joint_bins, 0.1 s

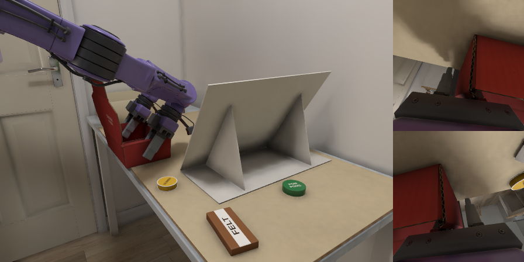R joints 60 14 94 48 45 129 -10, 451 -137 807, -64 -5 -77, 0 -100 6, 31. L joints 64 7 86 41 55 125 -7, 451 99 807, -65 5 -76, 0 -100 -7, 30. Torso joints 826. Base. Camera 220 -837 1112, 48 82 -31, 86 -51 -2

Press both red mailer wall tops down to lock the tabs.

127 125 128 123 128 127 126 83 127 125 127 122 128 127 126 80 128 128 128 128
